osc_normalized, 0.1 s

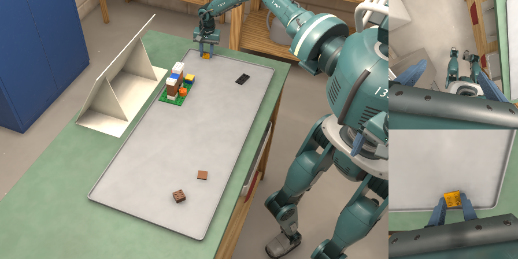R 63 -759 19, 0 0 -100, 70 -71 0, 31. L 296 192 404, 0 0 -100, 0 -100 0, 110. Base. Camera 908 391 1089, -38 -56 -74, -83 56 0

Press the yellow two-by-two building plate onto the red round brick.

[0.020, 0.008, 0.056, 0.011, -0.007, -0.014, 0.99, 0.000, 0.000, 0.000, 0.000, 0.000, 0.000, -1.00, 0.000, 0.000, 0.000]
